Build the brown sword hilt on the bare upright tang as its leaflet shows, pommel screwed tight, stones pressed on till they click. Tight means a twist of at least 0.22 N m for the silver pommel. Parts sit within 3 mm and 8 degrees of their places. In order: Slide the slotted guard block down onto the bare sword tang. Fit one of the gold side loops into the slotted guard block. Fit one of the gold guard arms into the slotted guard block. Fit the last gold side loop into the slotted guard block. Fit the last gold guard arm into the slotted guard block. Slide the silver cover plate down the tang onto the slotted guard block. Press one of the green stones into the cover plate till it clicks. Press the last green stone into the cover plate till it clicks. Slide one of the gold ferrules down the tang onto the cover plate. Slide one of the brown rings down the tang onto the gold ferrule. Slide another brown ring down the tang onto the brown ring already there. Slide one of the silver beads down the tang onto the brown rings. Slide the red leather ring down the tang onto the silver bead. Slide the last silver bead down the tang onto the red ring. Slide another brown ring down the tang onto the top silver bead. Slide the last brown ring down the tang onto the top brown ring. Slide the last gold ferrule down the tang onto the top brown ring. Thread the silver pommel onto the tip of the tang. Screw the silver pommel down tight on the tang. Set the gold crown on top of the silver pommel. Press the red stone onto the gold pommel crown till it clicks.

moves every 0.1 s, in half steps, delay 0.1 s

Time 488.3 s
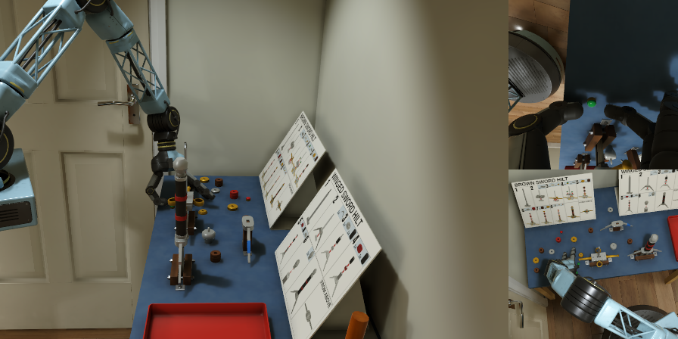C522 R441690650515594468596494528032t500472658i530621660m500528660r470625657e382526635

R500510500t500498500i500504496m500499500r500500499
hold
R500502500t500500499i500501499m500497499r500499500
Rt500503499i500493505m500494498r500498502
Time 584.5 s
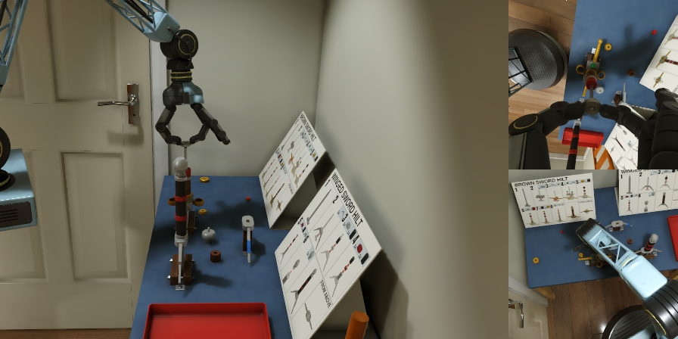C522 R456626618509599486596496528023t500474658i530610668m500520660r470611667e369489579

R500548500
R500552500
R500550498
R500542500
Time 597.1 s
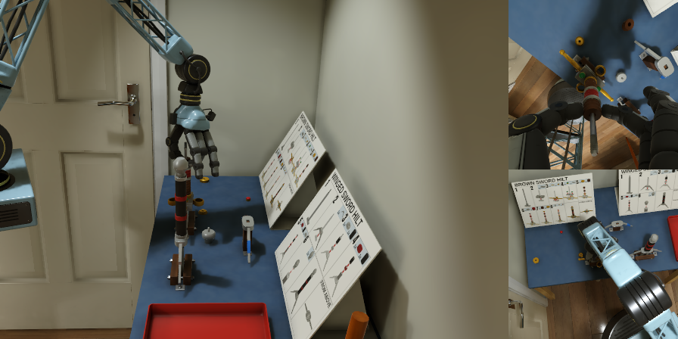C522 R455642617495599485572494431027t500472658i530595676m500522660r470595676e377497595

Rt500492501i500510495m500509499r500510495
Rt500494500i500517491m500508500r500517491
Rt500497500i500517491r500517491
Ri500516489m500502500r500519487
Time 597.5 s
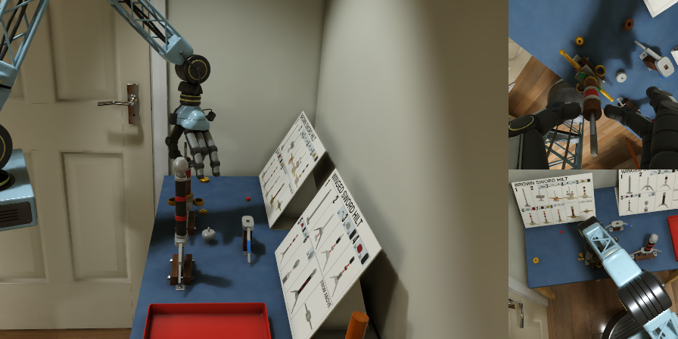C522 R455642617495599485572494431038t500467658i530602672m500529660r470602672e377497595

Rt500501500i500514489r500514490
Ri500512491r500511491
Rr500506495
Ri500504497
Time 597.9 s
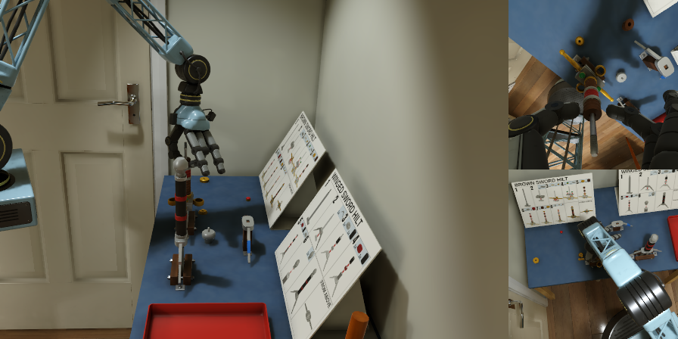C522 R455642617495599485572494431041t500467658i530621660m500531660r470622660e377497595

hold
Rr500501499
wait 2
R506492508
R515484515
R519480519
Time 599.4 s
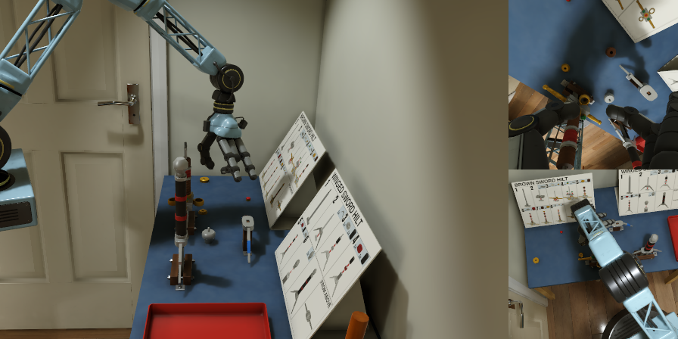C522 R481651624493599485568494427040t500467658i530625657m500531660r470624657e397512606

R589604507502514496500
R566604502502514496500
R540592502502512496500
R520568501502510496500
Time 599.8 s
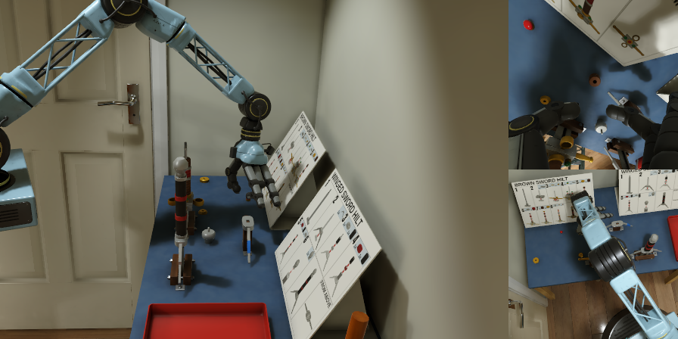C522 R499672626492599485561493421040t500467658i530625657m500531660r470624657e415532613

R508546502500508498500
R502524500
hold
hold
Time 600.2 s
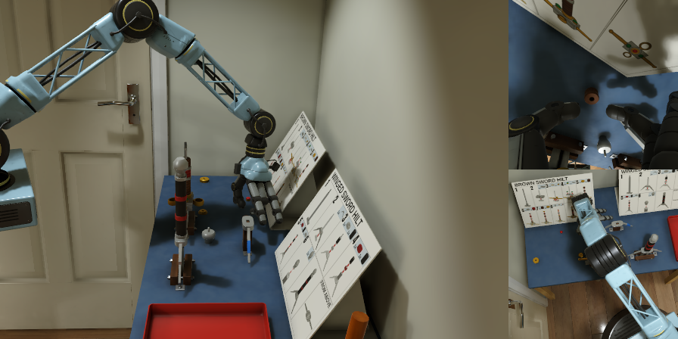C522 R502683626491599486556493418040t500467658i530625657m500531660r470624657e420540616

hold
R498514500502500498500
R498528500
R500534498
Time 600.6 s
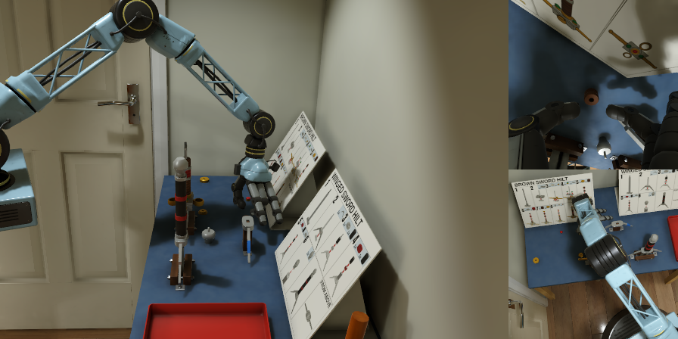C522 R501683626492599486556493418040t500467658i530625657m500531660r470625657e420540615

R500532500
R498526500500498498500
R498520500
R500516500
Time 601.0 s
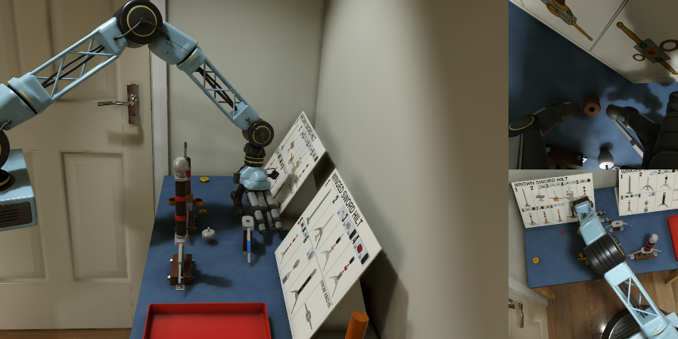C522 R501690626493599486556493418040t500467658i530625657m500531660r470625657e422543616

R500512500
R500506500
hold
hold
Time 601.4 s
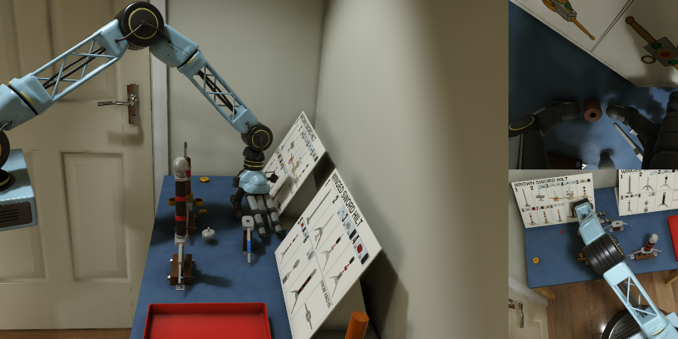C522 R501693626493599486557492418040t500467658i530625657m500531660r470625657e423545617

Rt500504500m500497500
Rt500505500m500495500
Rt500505500
Rt500504500m500495500
Rt500503500m500495500
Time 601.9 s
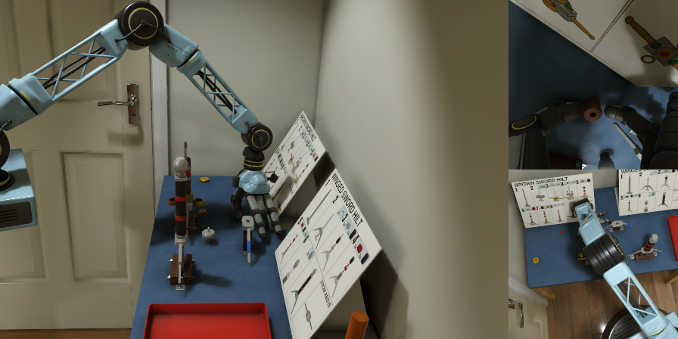C522 R501693626494599486557492418033t500471658i530625657m500527660r470625657e423545617

Rm500495500
Rt500503500m500495500
Rt500499499m500499499
Rt500501499i500497502m500497498r500496503
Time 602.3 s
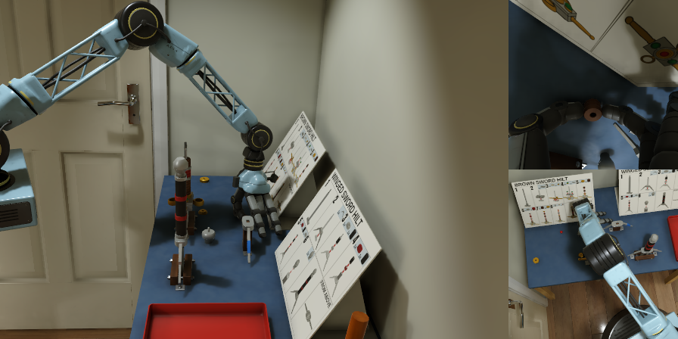C522 R501693626494599486557492418026t500473658i530625657m500523660r470625657e423545617

Rt500502498i500493506m500495497r500493506
Ri500493506r500493506
Rt500504499i500492506m500495499r500492506
R500496500i500492506m500495499r500492506
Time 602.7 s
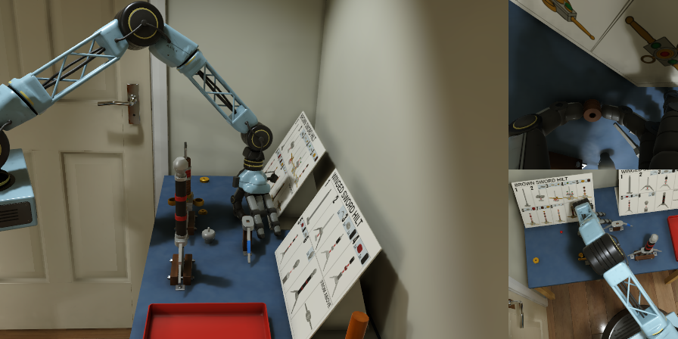C522 R501693626494599486557492418025t500473657i530619662m500522659r470618662e423545617

R500490500i500492506r500492506
R500482500i500492505m500494498r500492505
R500474500i500492505r500492505
R500458500i500492505r500492505
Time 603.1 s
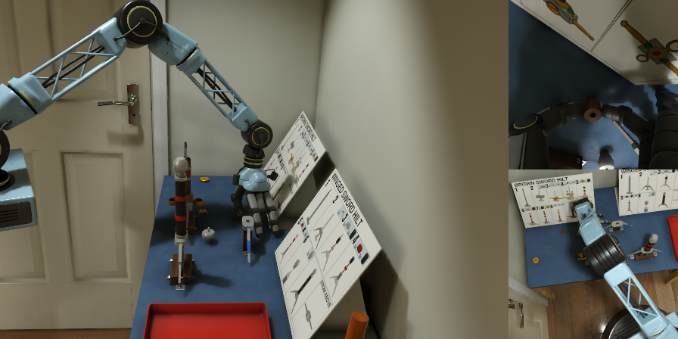C522 R501690626494599486557492418025t500474658i530609669m500522660r470609669e422543617

R500436500i500492505r500492505
R500422500i500492504r500492504
R500418498i500495502r500494503
R496420496
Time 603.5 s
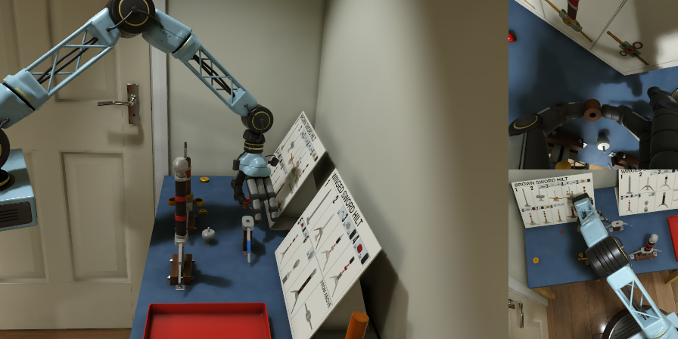C522 R501677626494599487557492418024t500474658i530599675m500522660r470599674e418536615

R488422493i500497501r500496502
R475416491
R459400486
R447384483
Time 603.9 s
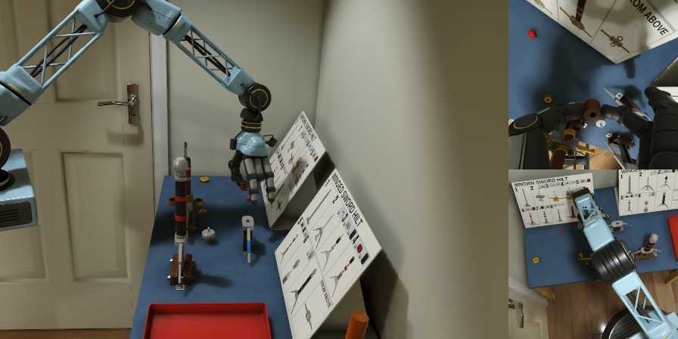C522 R498659624494599487557492418024t500474658i530596676m500522660r470595676e411526611

R437378482
R427384484
R415390485
R403404486
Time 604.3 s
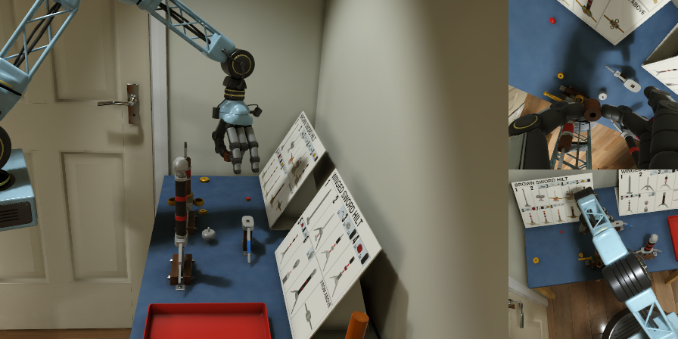C522 R484635621495599487557492418024t500474658i530596676m500522660r470595676e394509603

R395420486
R397442486498502504500
R409462487
R433482490
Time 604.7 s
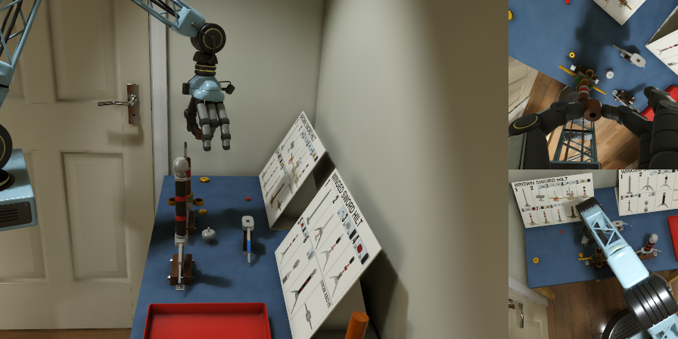C522 R463619618494599487556492417024t500474658i530596676m500521660r470595677e375495591

R458496495
R478506497
R492512498
R498512500
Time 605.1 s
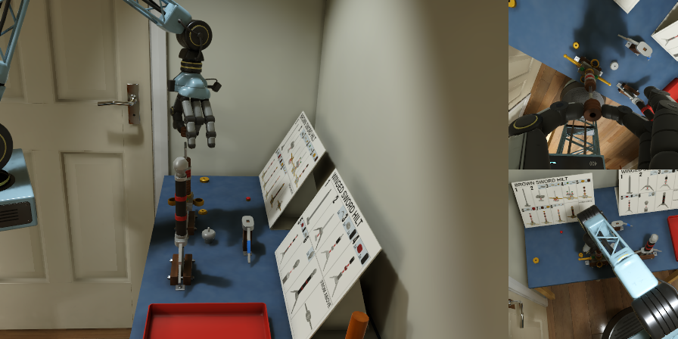C522 R455619617493599487556492417024t500474658i530596676m500521660r470595677e368491586

hold
R500502500
hold
hold
R502504500
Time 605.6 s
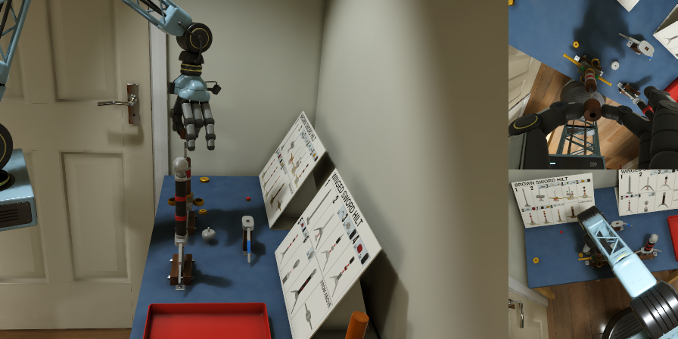C522 R455620617493599486556493417024t500474658i530596676m500521660r470595677e369492587

R500508500
R500512500
R500512500502500500500
R500510500
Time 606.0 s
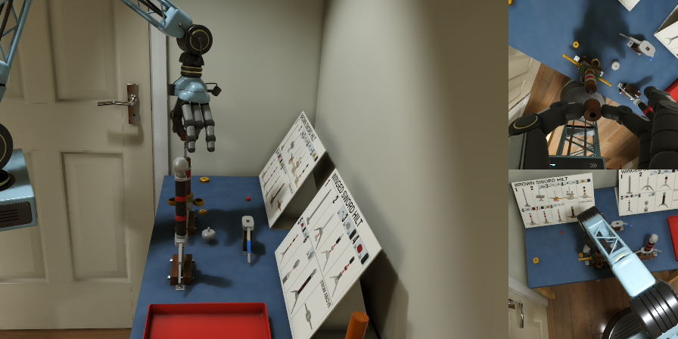C522 R455622617493599486556493417024t500474658i530596676m500521660r470595677e369492588

R500508500
R500510500
R500514498
R500518498
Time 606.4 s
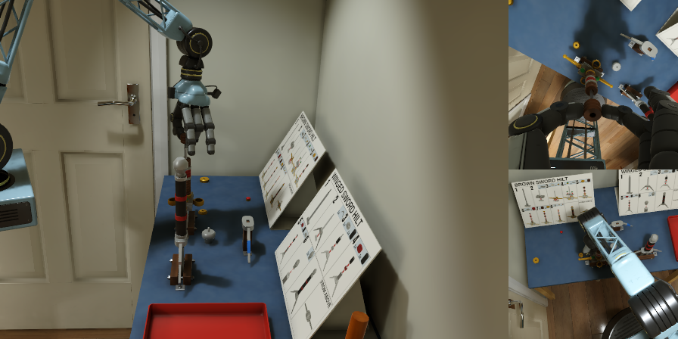C522 R455624618493599487556493417024t500474658i530596676m500521660r470595677e370492588

R500524500
R500534500
R500542500
R500536500
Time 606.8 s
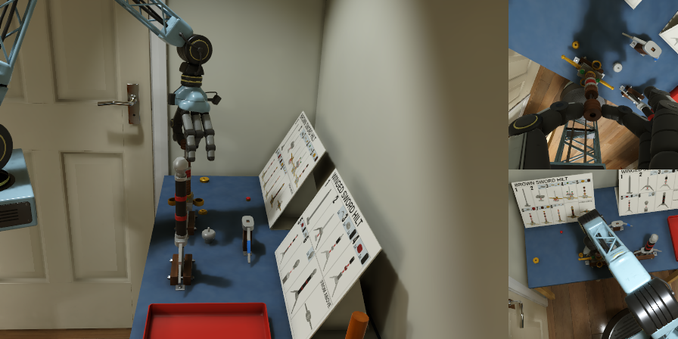C522 R455629617493599487556493417024t500474658i530596676m500521660r470595677e372494590

R500526500
R500514500
R500510500
hold
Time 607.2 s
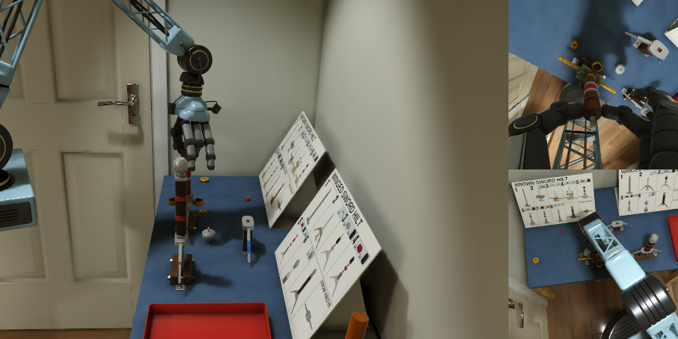C522 R455635617493599487556493417024t500474658i530596676m500521660r470595677e375495593

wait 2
Rt500502500m500497499
Rt500500499m500499500
Rt500499500m500501500
hold
Rt500499500m500501500
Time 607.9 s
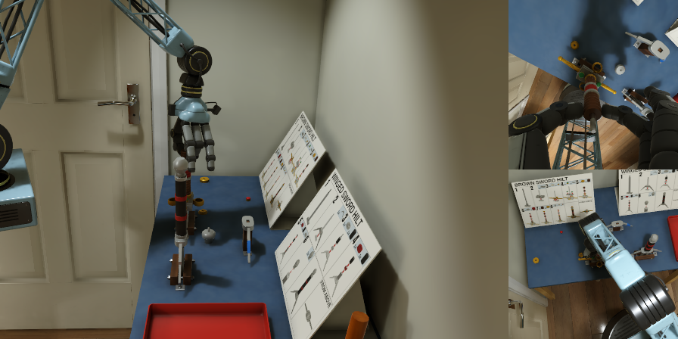C522 R455636617493599487556493417027t500472658i530596676m500523660r470595677e375495593

Rt500498500m500501500
Rt500494500i500502499m500506500r500502499
Rt500492500i500515492m500508500r500516492
Rt500495500i500520489r500520488
Rt500499500i500520488m500503500r500521487
Ri500515489r500514489
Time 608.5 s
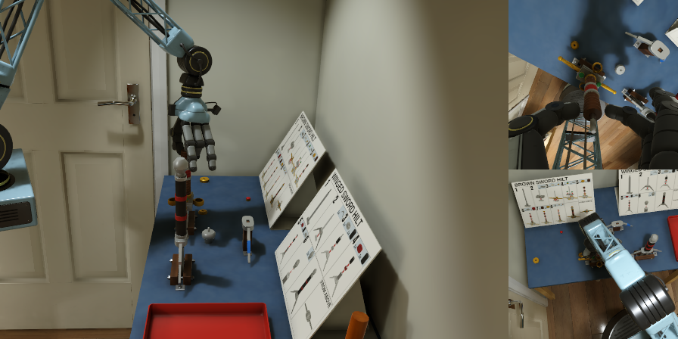C522 R455636617493599487556493417038t500467658i530603672m500529660r470603673e375495593

Ri500510492r500511491
Ri500507494
Rr500506494
hold
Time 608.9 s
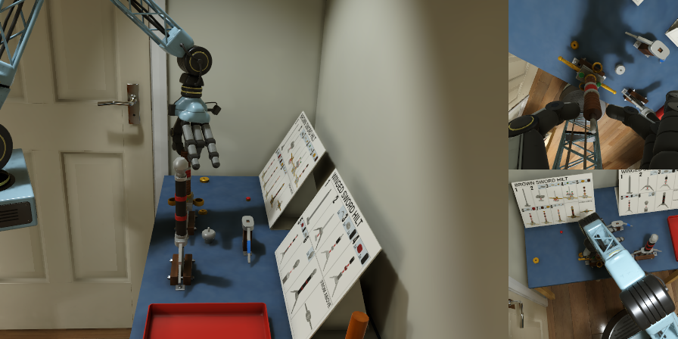C522 R455636617493599487556493417040t500467657i530622660m500530660r470618663e375495593

Ri500501499r500503497
hold
Rr500506495
hold
R504496502t500498501i500502498m500502500
R510488507
R517488515t500498500
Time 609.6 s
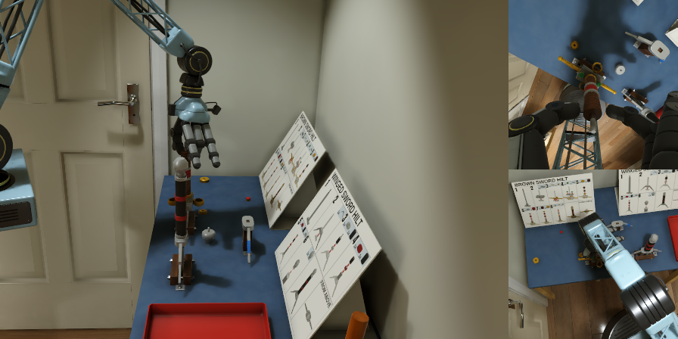C522 R455636618493599487556493417040t500467658i530623658m500531660r470623658e375496593

R519494523500500498500
R522512541502500496500
R528530562504498496500
R529548588504498496500
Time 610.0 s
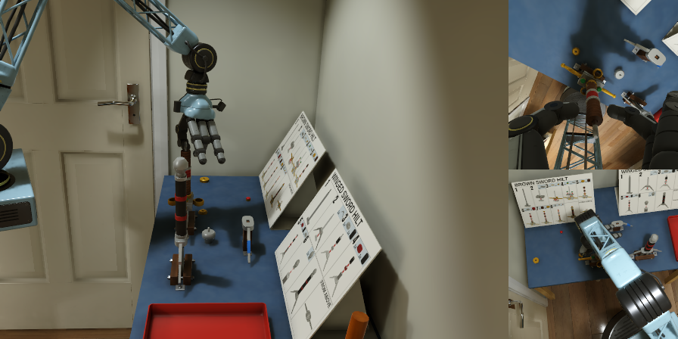C522 R459635623494599488556493417043t500466658i530623659m500532660r470624657e377497596

R528562609504500494500
R519568621506500494500
R511572626506500494500
R503572626506500494500
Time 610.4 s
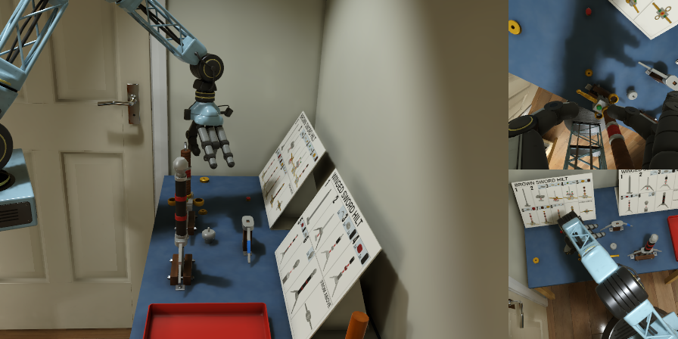C522 R465647644497599490556493418044t500465658i530623659m500532660r470624657e384507610

R496572626506500494500
R491572625506498494500
R487574625
R485574625506500496500
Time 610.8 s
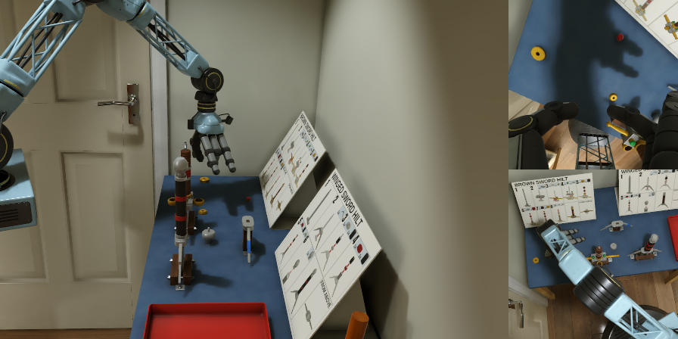C522 R465660667500600492556493418044t500465658i530623659m500532660r470624657e388521626

R485572623
R489566611504500496500
R490558597
R494544572504500498500
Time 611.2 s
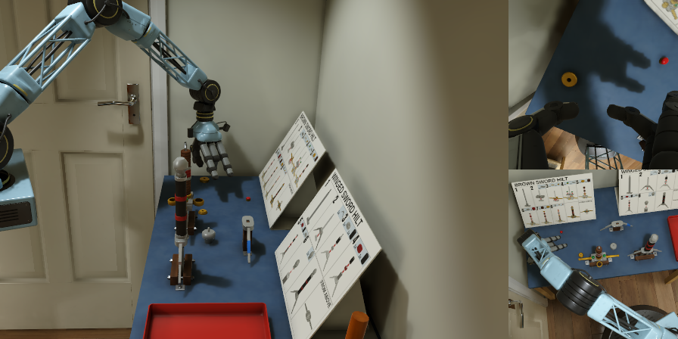C522 R463677695502600493556493418044t500465658i530623659m500532660r470624657e389537641

R497530548
R500516526
R499506512
hold
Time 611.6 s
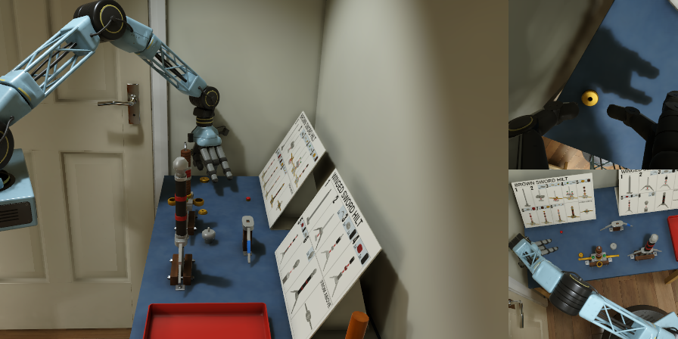C522 R462684707503600494556494418044t500465658i530623659m500532660r470624657e390547648

hold
hold
R500514498
R500526498502500500500
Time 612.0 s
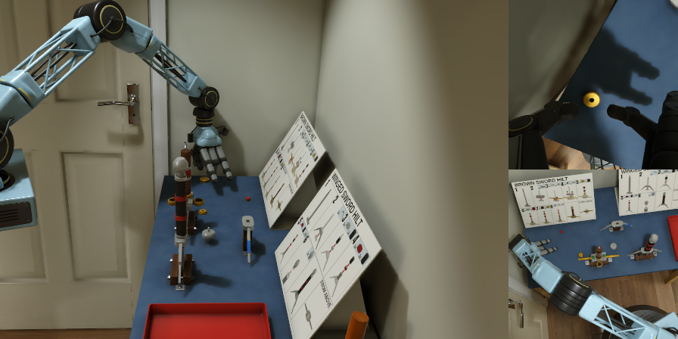C522 R462684707503600495556494418044t500465658i530623659m500532660r470624657e390547648

R500534498
R502530498
R500526500
R500522500
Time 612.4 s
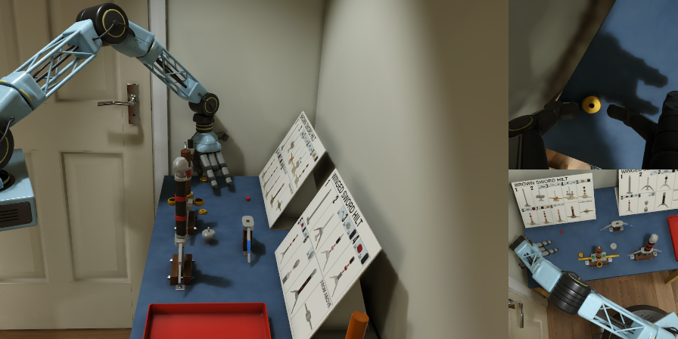C522 R462690707503600496556495418044t500465658i530623659m500532660r470624657e391550649

R500516500
R500510500
R500506498500500498500
Rt500499501
